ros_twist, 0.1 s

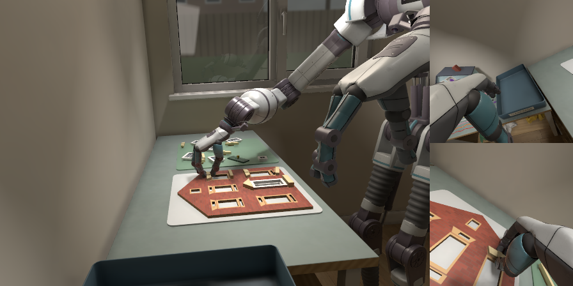R 713 -192 33, 4 -1 -100, 98 -21 5, 11, tips 21 42 153, 30 73 154, 6 73 154. L 672 483 282, 0 0 -100, -100 0 0, 119, tips 21 13 152, 30 -130 154, 6 -130 154. Base. Camera 977 781 418, -28 -92 -26, -95 30 -5

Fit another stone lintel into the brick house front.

right_twist: {linear: {x: 0.000, y: 0.000, z: 0.000}, angular: {x: 0.00, y: 0.00, z: 0.00}}
right_gripper: {position: 0.000}
right_thumb: {thumb_x: 0.006, thumb_y: -0.082, thumb_z: 0.031}
right_index: {index_x: -0.004, index_y: 0.049, index_z: 0.026}
right_middle: {middle_x: -0.002, middle_y: 0.040, middle_z: 0.020}
left_twist: {linear: {x: 0.000, y: 0.000, z: 0.000}, angular: {x: 0.00, y: 0.00, z: 0.00}}
left_gripper: {position: 0.119}
left_thumb: {thumb_x: 0.000, thumb_y: 0.000, thumb_z: 0.000}
left_index: {index_x: 0.000, index_y: 0.000, index_z: 0.000}
left_middle: {middle_x: 0.000, middle_y: 0.000, middle_z: 0.000}
cmd_vel: {linear: {x: 0.000, y: 0.000}, angular: {z: 0.00}}
